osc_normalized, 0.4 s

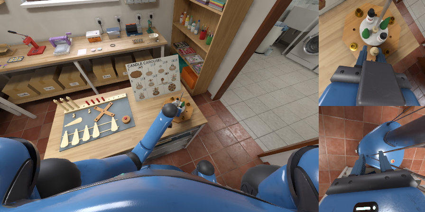R 84 -216 697, -34 1 -94, -58 79 22, 40. L 507 -95 876, 53 -23 -82, -40 -92 1, 29. Base. Camera 103 1 1498, 58 2 -82, 3 -100 0

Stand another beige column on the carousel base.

[0.000, 0.000, 0.000, 0.000, 0.000, 0.000, 0.15, -0.203, 0.203, 0.084, -0.009, -0.003, 0.142, 0.39, 0.000, 0.000, 0.000]
